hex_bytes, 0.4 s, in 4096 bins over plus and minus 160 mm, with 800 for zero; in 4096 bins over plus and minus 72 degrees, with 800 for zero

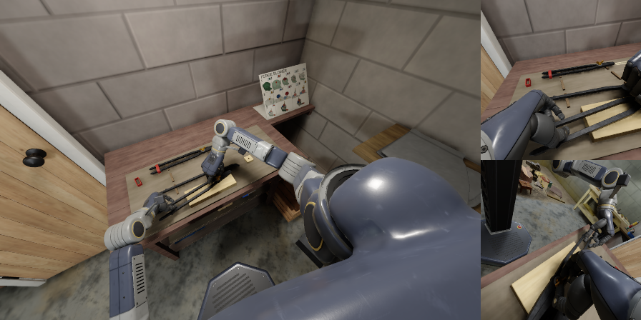R -104 613 399, 4 100 5, -60 7 -80, 7, tips 16 31 106, 18 62 108, 6 43 74, -10 40 66, -22 39 60. L -275 615 278, 39 87 31, 62 0 -79, 5, tips 15 -32 124, 16 -62 125, 6 -43 75, -10 -40 66, -22 -40 60. Base. Camera 667, 0 77 64, 100 0 0

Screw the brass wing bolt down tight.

7FF7F07FF80A81F9C9F0F80C80D8008037FA802800800800800800800800800800800800800800800800F0180E8087FF800800800800800800800800800800800800800800800
